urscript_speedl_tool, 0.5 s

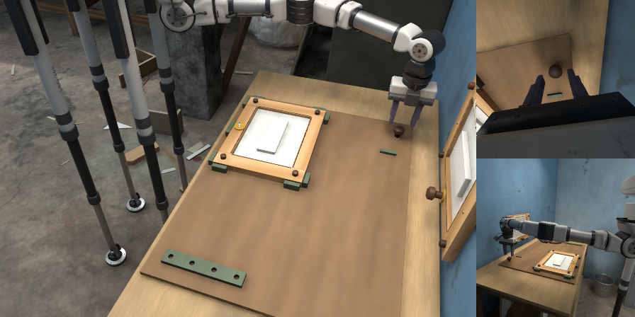R 445 684 892, 0 100 0, 95 0 -31, 45. Base. Camera 1594, -1 68 74, 100 2 0

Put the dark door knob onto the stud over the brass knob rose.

speedl(in_tool([-0.003, 0.000, 0.052, 0.00, 0.00, 0.02]), a=5)
rq_move(217)
set_base([0.000, 0.000, 0.000])
